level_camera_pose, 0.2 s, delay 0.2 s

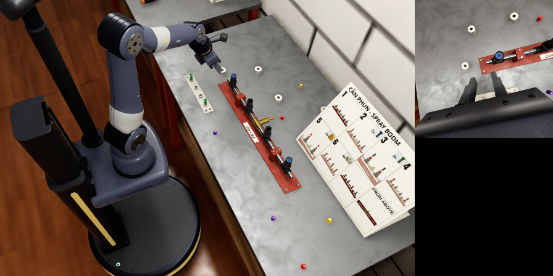R 36 988 978, 39 90 19, 44 0 -90, 35. Base. Camera 1130, 0 84 54, 100 0 0
R509747494539590519544500410035 B500500500

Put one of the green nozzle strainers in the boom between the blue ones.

R489754503535589529563500423032
